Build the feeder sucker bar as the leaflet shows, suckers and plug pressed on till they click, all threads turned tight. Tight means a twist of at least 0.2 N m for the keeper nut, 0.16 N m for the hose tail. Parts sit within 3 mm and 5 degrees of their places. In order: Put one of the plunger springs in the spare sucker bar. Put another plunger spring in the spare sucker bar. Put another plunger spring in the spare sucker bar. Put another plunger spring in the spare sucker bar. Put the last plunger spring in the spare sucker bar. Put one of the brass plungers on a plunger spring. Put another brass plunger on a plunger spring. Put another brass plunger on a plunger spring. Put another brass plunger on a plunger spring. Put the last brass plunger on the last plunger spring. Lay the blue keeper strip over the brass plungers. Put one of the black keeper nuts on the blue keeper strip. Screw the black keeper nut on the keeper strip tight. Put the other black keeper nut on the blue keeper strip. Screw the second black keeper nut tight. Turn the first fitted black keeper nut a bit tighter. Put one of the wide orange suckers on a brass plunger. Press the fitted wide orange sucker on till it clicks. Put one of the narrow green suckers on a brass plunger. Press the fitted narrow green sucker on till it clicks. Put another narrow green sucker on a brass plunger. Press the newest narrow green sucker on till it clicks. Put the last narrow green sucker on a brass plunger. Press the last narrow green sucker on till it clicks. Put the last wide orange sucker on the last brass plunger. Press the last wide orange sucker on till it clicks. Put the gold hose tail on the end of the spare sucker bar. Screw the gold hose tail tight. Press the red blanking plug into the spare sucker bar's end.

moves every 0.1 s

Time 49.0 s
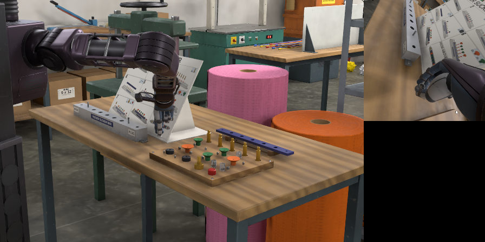C515 R481617660499600498495502600007t512529605i521549606m505548605r492534549l482534545e483544578

R473470535495509501500
R468481543495510501500
R466490546495511501500
R465495546495512501500i498492497m501497499r499501499l500501499
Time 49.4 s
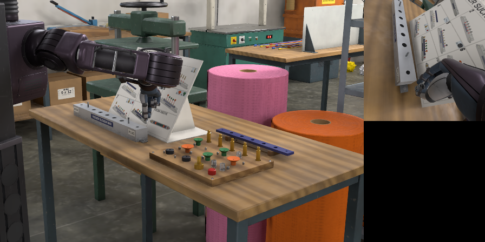C515 R471610674498600492507508599007t512529605i521549606m505548605r492534549l482534545e488557590

R464497546495512501500e506544566
R464497545494512501500e502528572
R464497546494512501500e499509576
R464497546494512501500e498485575
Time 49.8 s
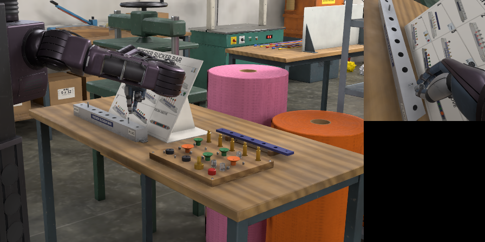C515 R455609695493599484525517595007t512529605i521548606m506549605r491535548l482535544e489569619

R464498545495512501500e493470574
R465497545495512501500e487466570
R465497544495511501500t503510497i498493498e479471565
R464498545495510501500e472474562
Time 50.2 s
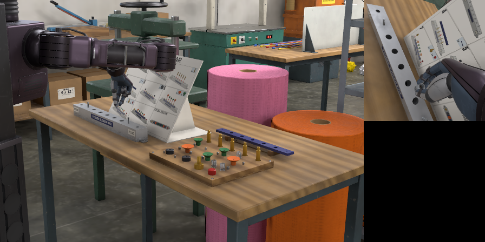C515 R440608713489597478539525589007t513529605i521549606m506549605r491535548l482535544e484558648

R463499545496509501500e467474557
R465503543497507501500e463474552
R466510541498505500500
R473517533499503500500
